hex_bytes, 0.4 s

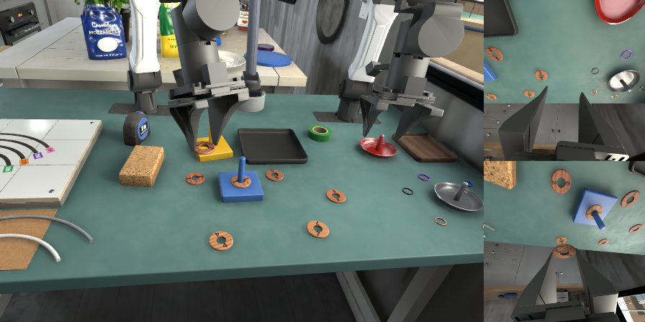R -45 262 448, 23 90 -36, 84 1 55, 39. L 293 267 535, -2 97 -23, 99 -1 -13, 58. Camera 391, 4 55 83, 100 -7 0

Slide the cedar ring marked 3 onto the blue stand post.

829AA88286C182057D9E58048027FF8008008003AF
